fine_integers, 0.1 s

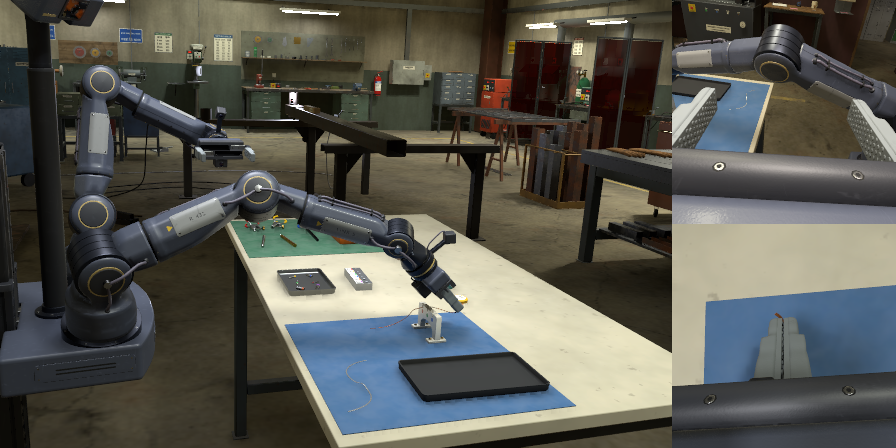R 811 -322 915, 68 -7 -73, -10 -99 0, 0. L 378 70 1203, -2 -100 -7, -100 2 1, 110. Camera 17 -1517 1442, 37 90 -24, 93 -37 4
81065,-32214,91541,28890,-1503,11346,0,37765,7005,120291,12475,-12640,11507,11000

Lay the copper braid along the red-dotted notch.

82130,-32284,90473,29362,-1512,10146,272,37777,6994,120282,12464,-12650,11508,11000
